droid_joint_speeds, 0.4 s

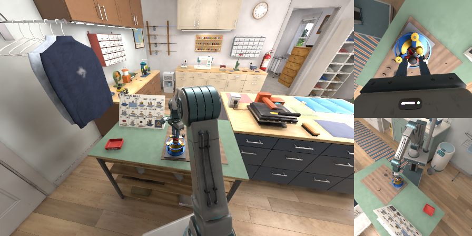R joints 4 24 -3 99 2 56 -116, 572 -50 1001, 0 0 -100, 94 33 0, 30. Torso joints 508. Base. Camera 23 123 1540, 78 -26 -57, -31 -95 0

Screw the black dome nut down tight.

[-0.14, 0.01, -0.18, 0.00, 0.09, -0.01, 0.38, 0.97, 0.000, 0.000, 0.000, 0.000]
